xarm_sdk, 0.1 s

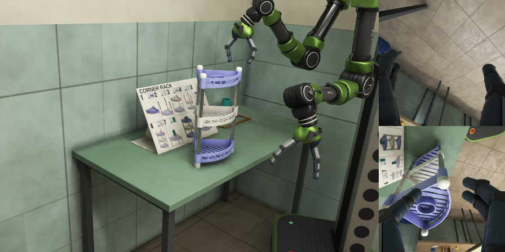R 494 86 419, 0 19 -98, -99 12 3, 63, tips 0 -41 145, 12 40 147, -12 39 146. L 244 489 147, 22 24 -95, -97 -8 -24, 126, tips 0 75 145, 12 -74 147, -12 -74 147. Base. Camera 360 1624 660, 20 -92 -34, -97 -23 5
right.set_servo_cartesian([493.6, 86.4, 418.8, 178.3, 10.7, -97.4])
right.set_gripper_position(427)
right.move_thumb(0.0, -40.9, 145.3)
right.move_index(11.5, 39.7, 146.7)
right.move_middle(-11.5, 39.5, 146.4)
left.set_servo_cartesian([243.9, 489.4, 146.8, -165.5, 12.5, -82.0])
left.set_gripper_position(850)
left.move_thumb(0.0, 75.2, 145.4)
left.move_index(11.5, -74.1, 146.5)
left.move_middle(-11.5, -74.1, 146.5)
base.move(0.0, 0.0, 0.0)

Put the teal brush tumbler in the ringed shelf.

right.set_servo_cartesian([506.1, 29.0, 416.6, 179.4, 11.9, -104.6])
right.set_gripper_position(431)
right.move_thumb(0.0, -41.8, 145.3)
right.move_index(11.5, 40.3, 146.8)
right.move_middle(-11.5, 40.1, 146.2)
left.set_servo_cartesian([243.9, 489.0, 147.0, -165.5, 12.6, -82.0])
base.move(0.0, 0.1, 0.0)
